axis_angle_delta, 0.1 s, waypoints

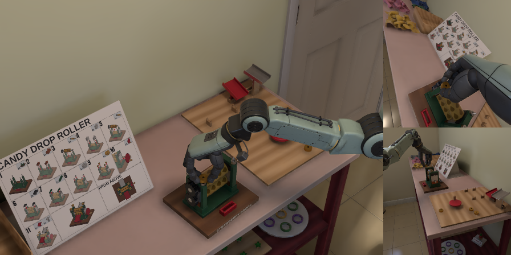R 549 444 175, 0 0 -100, 87 49 0, 17, tips 20 38 148, 31 73 150, 8 74 149, -13 52 67. Base. Camera -197 1321 1358, 51 -56 -66, -74 -67 0

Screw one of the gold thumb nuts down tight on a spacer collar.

position: -0.1 -0.1 -0.1; rotation: -0.02 0.00 -1.00 8.9; gripper: 0.2; thumb: 0.2 2.3 -0.8; index: -0.3 -1.3 -0.5; middle: -0.1 -1.3 -0.5; ring: 0.0 0.0 0.0
base: 0.1 0.0 0.0
